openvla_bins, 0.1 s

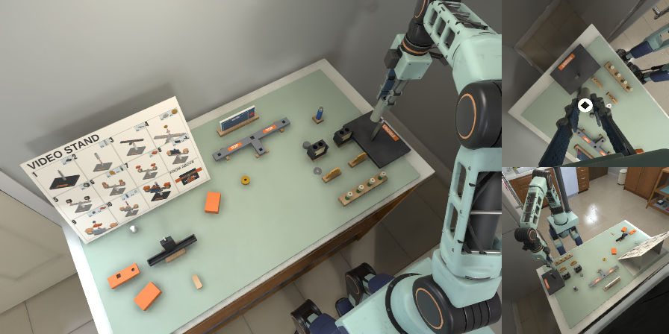R 378 -191 921, -2 49 87, 4 87 -49, 27. Base. Camera 987, 0 -47 -88

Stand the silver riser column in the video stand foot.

138 127 134 128 129 129 0 128 128 128
